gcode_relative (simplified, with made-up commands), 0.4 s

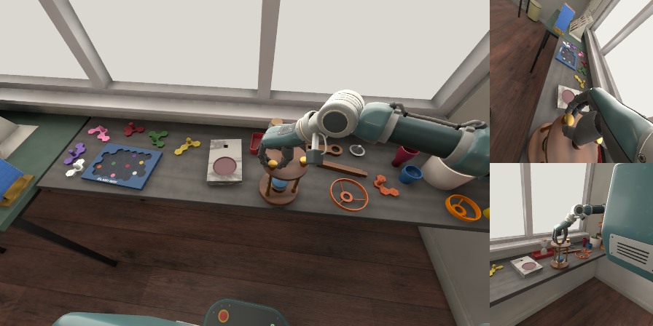R 474 -5 199, 1 1 -100, 24 97 1, 19, tips 15 30 124, 24 64 125, 6 64 125, -10 40 60, -21 40 54. Base. Camera 125 10 651, 59 11 -80, 18 -98 0

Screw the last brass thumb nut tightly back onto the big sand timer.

G91 G1 X-0.6 Y0.8 Z-1.4 A-0.1 B0.1 C-39.8 S3.7
M100 (ring) 0.1 0.9 -1.5
M100 (little) -0.7 -0.1 -2.0
